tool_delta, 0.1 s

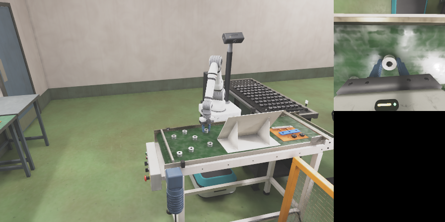R 296 912 1625, -1 100 0, 96 1 29, 40. Base. Camera 932, -1 41 91, 100 3 0

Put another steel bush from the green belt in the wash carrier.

R500501480500500500487 B500500500
